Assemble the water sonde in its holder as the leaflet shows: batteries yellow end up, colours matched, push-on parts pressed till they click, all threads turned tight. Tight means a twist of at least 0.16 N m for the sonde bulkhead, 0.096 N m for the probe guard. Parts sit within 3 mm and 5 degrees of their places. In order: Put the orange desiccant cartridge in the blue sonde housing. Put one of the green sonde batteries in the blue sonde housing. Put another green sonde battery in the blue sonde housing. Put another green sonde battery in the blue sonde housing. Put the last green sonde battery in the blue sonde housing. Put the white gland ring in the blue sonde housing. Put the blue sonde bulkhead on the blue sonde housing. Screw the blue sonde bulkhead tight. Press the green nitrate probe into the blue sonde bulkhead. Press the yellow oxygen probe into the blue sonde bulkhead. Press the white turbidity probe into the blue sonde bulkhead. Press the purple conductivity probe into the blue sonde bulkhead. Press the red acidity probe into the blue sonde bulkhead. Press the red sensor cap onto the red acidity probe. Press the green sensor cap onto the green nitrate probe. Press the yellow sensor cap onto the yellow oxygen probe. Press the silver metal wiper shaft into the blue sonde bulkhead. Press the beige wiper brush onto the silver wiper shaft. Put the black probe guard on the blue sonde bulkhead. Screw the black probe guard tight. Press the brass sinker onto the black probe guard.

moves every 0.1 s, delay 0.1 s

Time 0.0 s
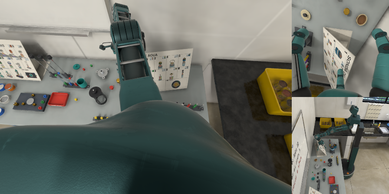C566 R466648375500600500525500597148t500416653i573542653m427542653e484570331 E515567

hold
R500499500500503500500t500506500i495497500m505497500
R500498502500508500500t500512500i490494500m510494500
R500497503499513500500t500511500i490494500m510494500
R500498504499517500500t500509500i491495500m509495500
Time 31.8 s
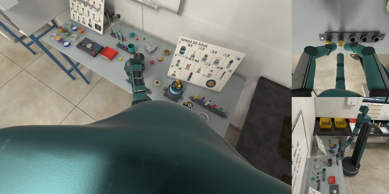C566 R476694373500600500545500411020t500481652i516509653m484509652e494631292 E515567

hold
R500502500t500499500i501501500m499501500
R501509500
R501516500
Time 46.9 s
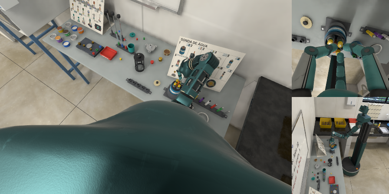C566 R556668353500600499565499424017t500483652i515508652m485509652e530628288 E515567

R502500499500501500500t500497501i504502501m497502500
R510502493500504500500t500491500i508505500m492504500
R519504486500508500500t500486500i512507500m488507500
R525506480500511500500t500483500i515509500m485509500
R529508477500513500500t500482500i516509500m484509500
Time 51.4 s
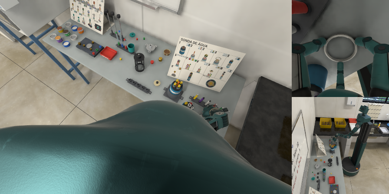C566 R598713303500600500468500405077t500454652i540523652m457525652e534637262 E515567

R499491500
R498479502m506496499
R494465506500499500500
R489457510500498500500
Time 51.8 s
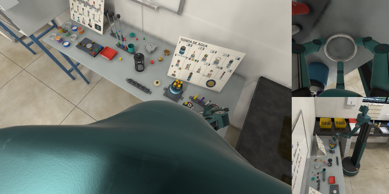C566 R597709303500600500466500406077t500455652i540523652m458524652e532637261 E515567

R484455516500497500500
R479457522500496500500
R476461527500496501500
R475465530500496501500
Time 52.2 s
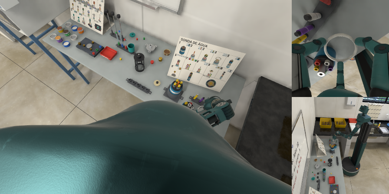C566 R591690310501600500470500405077t500455652i540523652m458524652e528639262 E515567

R474468533500497500500
R472471534500497500500
R471473535500497501500
R470476536500497501500
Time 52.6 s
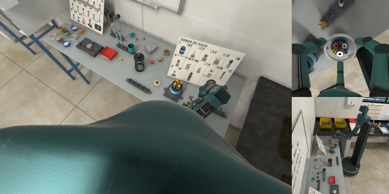C566 R580676323501600500475500403077t500455652i540523652m458524652e525638267 E515567

R468480537500497501500
R466484537500497500500
R464488536500497500500
R462493534500497500500
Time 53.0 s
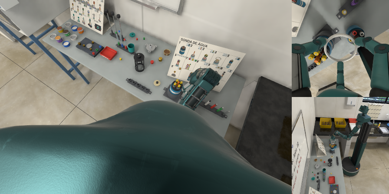C566 R566668339501600500479500402077t500455652i540523652m458524652e524637275 E515567

R466498527500497500500
R473502519501497501500
R485503509
hold
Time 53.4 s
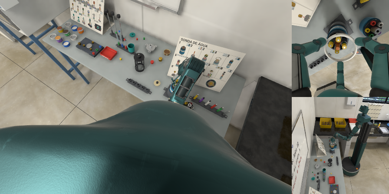C566 R552666351501600500483500401077t500455652i540523652m458524652e520635281 E515567

R501500499500500500500
R501500500
hold
hold
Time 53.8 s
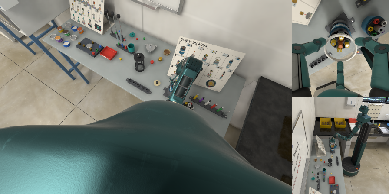C566 R551667351500600500484500401077t500455652i540523652m458524652e519636281 E515567

R501505500
R501512501
R501516500499500501500
R500517500
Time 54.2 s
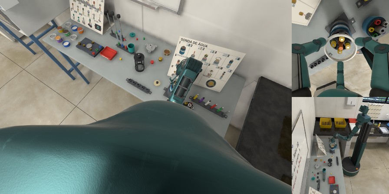C566 R551669352500600500484500401077t500455652i540523652m458524652e519636280 E515567

R500518500
R500518500
R500515500
R500513500
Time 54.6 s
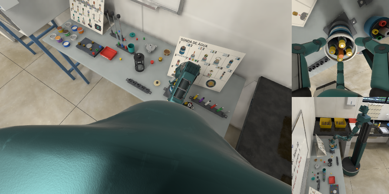C566 R551677352499600499484499401077t500455652i540523652m458524652e519636279 E515567

R500514500
R500515500
R500510500
hold
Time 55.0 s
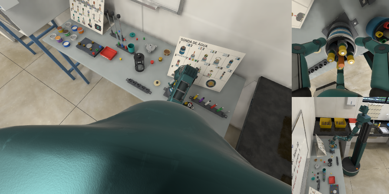C566 R551683352499600499484499401077t500455652i540523652m458524652e518637278 E515567

hold
R500500499500499500500t500503500i496497500m504497500
R500500500500498500500t500501500i499499500m501499500
R500500500500497500500t500499500i501500500m499500500
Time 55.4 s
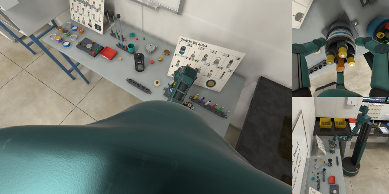C566 R551683352499600499485499401077t500454652i540523652m458524652e518637278 E515567

R500498500t500499500i501501500m499501500
R500488500500499500500t500498500i502501500m498501500
R500475500t500497500i502501500m498501500
R500466500t500493500i505503500m495503500
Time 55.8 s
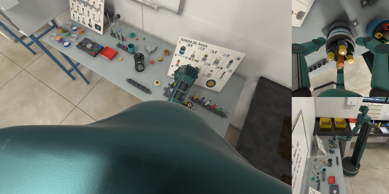C566 R551680352499600499487499401080t500453652i542524652m456525652e518637278 E515567

R501466499500500500500t500493500i506503500
R507479494m497502500
R515497487500501500500
R522514477t500499500
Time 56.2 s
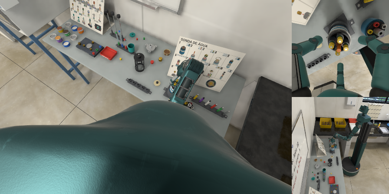C566 R553669350500600500487500401092t500446652i547527652m452528652e520636280 E515567

R525524469500501500500
R524529465
R521531462500501499500
R518531461500502499500
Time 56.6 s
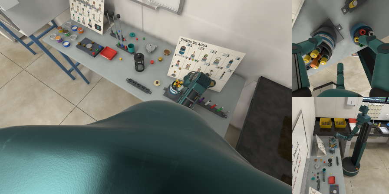C566 R563679337500600500486500401093t500445652i547527652m452528652e520639272 E515567

R515530461
R511526466500501500500
R507520473500501500500
R504511485
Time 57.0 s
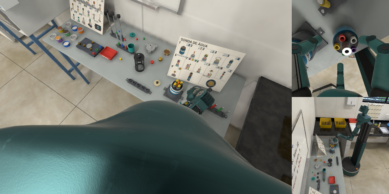C566 R569691322500600500484500401093t500445652i547527652m452528652e517642262 E515567

hold
hold
hold
R500507500
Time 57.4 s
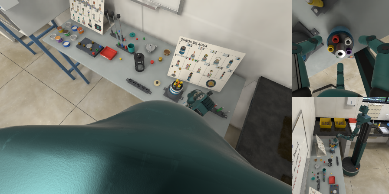C566 R570693319500600500483500401093t500445652i547527652m452528652e516642260 E515567

R500515500
R499519500
R499519500
R500518500
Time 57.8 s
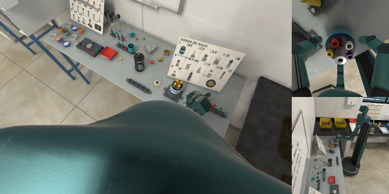C566 R570699319500600500483500401093t500445652i547527652m452528652e516642260 E515567

R500515500
R500508500
hold
hold
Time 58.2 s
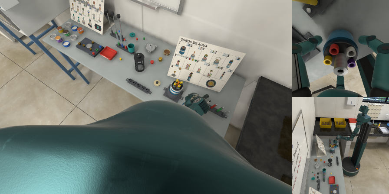C566 R570704319500600500483500401093t500445652i547527652m452528652e516642260 E515567

hold
R500500500500501500500t500503500i497498500m503499500
R500500500500502500500t500505500i495497500m504497500
R500500500500503500500t500505500
R500500500500503500500t500505500i496497500m504497500
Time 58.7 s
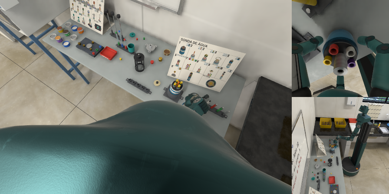C566 R570704319500600500481500402087t500448652i544526652m455526652e516642259 E515567

R500500501500503500500t500505500i496497500m504497500
R500499501500503500500t500505500i496498500m504497500
R500500500500503500500t500505500i496498500m504498500
R500500500500503500500t500505500i501500500m504498500
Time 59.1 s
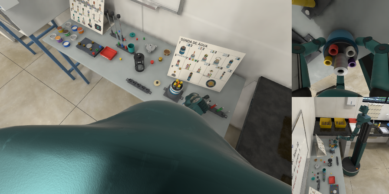C566 R570704319500600500477500403077t500454653i541524652m459524652e515642259 E515567

Rt500503500i496498500
R500498500500502500500t500508498i489494498m511494498
R499488500500501500500t500513497i481489496m517490496
R499476502500498500500t500514497m518490496
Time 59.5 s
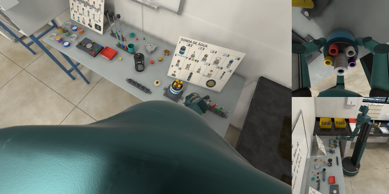C566 R569704319500600500474500404074t500456652i540523652m460523652e515642259 E515567

R497465507500492500500m518490496
R495458512500486500500
R495458515500483500500
R494461515499482500500
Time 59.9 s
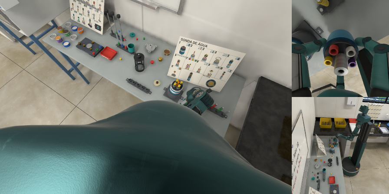C566 R568688323500600500488500401073t500456652i539523652m460523652e516642261 E515567

R494464516499482500500
R494466516500482501500
R494467516500482501500
R493467517500482500500
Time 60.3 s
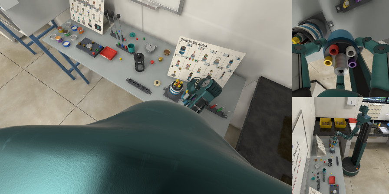C566 R565674329500600500514500401073t500456652i539523652m460523652e522639268 E515567

R492469518500482500500
R491472519500483501500
R489476521500483501500
R485480523500482500500
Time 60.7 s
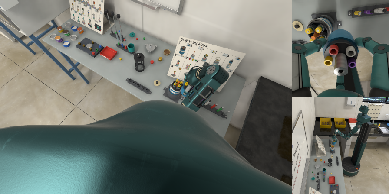C566 R562661337500600500539500408073t500456652i539523652m460523652e528635277 E515567

R482486525500482500500
R480493526500483501500
R482500523500486501500
R485504518500489500500
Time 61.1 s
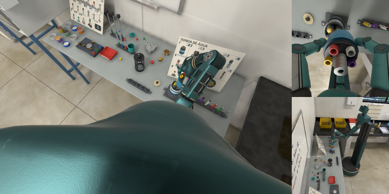C566 R554657348500600500561500421073t500456652i539523652m460523652e530630286 E515567

R491503510500494500500
hold
hold
R500499499
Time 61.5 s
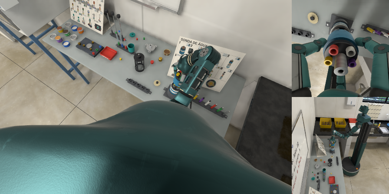C566 R551658351500600499567499426073t500456652i539523652m460523652e530628289 E515567

hold
hold
R500506501i482491496m518491496
R499513501i482491496m518491496
R499516501i482491496m518491496
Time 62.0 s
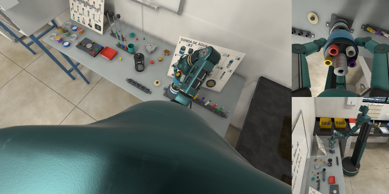C566 R551659351500600500567500426073t500456652i539523652m460523652e529628289 E515567

R500516500i482491496m518491496
R500517500i482491496m518491496
R500517500i482491496m518491496
R500516500i482491496m518491496
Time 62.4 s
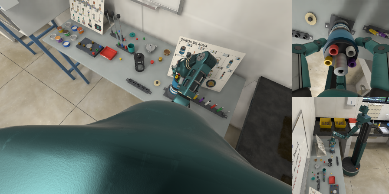C566 R551666352500600499567500426073t500456652i539523652m460523652e528630287 E515567

R500513500i482491496m518491496
R500508499i482491496m518491496
Ri482491496m518491496
R500501500i482491496m519491496
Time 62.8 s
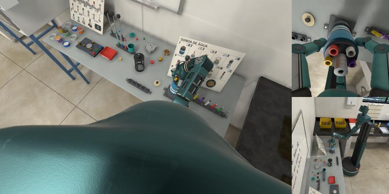C566 R551671352500600500567500426073t500456652i539523652m460523652e527631286 E515567

Ri482491496m518492496
R500501500500501500500i482491496m518492496
R500501500500508500500i482491496m519492496
R500501501500516500500i482491496m519492496
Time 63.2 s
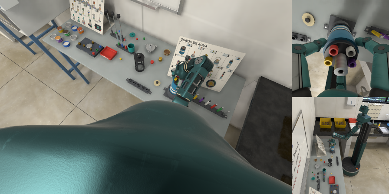C566 R551671352500600500567500426073t500456652i539523652m460523652e527631286 E515567

R500501500500526500500i482491496m519492496
R500501500500534500500i482491496m519492496
R500501500500538500500i482491496m519492496
R500501500500539499500i482491496m519492496
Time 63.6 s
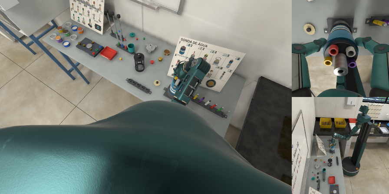C566 R551671352500600500537500407073t500456652i539523652m460523652e524634283 E515567

R500501500500539499500i481491496m519492496
R499501501500536500500i481492496m519492496
R499501501501523500500i481492496m519492496
Ri481492496m519492496
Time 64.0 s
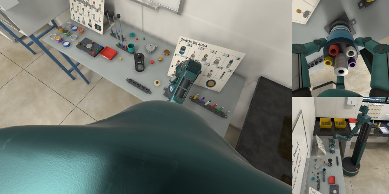C566 R551671352500600499483499402073t500456652i539523652m460523652e519636280 E515567

Ri481492496m519492496
Ri481492496m519492496
Rt500509498i486494497m514494497
R499501501499499500500t500503499i495498499m505498499
R499501501499498500500t500499500i501500500m499500500
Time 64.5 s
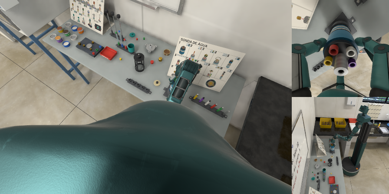C566 R551672352500600500475500403073t500456652i540523652m460523652e518636280 E515567

R499501501500497500500t500499500m499501500
R499499500500496500500t500498500i501501500m498501500
R500488499500496500500t500498500i501501500m498501500
R500477497500495500500t500493500i504502500m495503500
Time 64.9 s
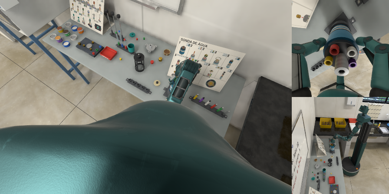C566 R551672352500600499479499402078t500454652i542524652m459524652e518636280 E515567

R502474494501495500500t500488500i509505500m491505500
R502478492500495500500t500484500i513507500m487507500
R503483490500495500500t500483500i515509500m485509500
R502488490500494500500t500486500i512507500m487507500
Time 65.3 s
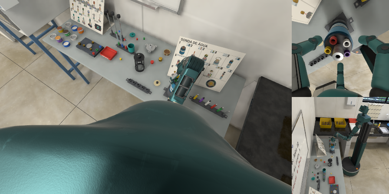C566 R551662349501600500486500401098t500443652i550529653m450529652e520635281 E515567

R502493489500494500500
R502497489499495500500m497502500
R501502490499495501500
R502506491500495501500
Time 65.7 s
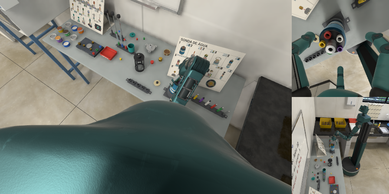C566 R552658345501600500494500400125t500429652i561535653m438536653e521636279 E515567

R501510493500495500500
R501511495500495500500
R500508498
R500503500500499500500
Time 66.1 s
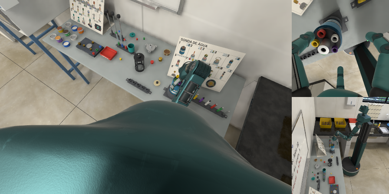C566 R553662342500600500502500400125t500429652i561535653m438536653e521637277 E515567

hold
R500500500
R501500499
R506500497
R512500494
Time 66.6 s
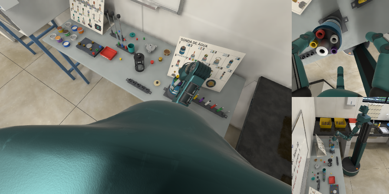C566 R553663342500600500502500400125t500429652i561535653m438536653e521637276 E515567

R517500487
R517500479
R509500474
R499500472
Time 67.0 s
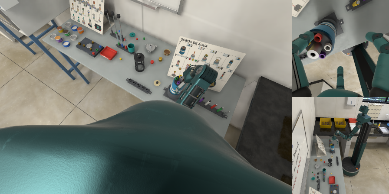C566 R559663336500600500503500400126t500427652i561535653m438536653e523637274 E515567

R488500474t500502501
R479500480
R472500491
R470501502t500502500
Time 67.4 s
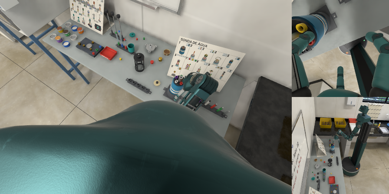C566 R555663326500600501502501400126t500428653i561535653m438536653e518640267 E515567

R474501513
R480501520
R490500527500499501500t500498500
R500500529t500497499
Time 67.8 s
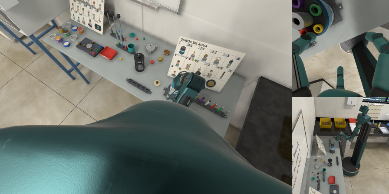C566 R544663330501600500502500400124t500431653i561535653m438536653e514641266 E515567

R512500526
R521500520
R527499510t500498500
R529500500t500498500
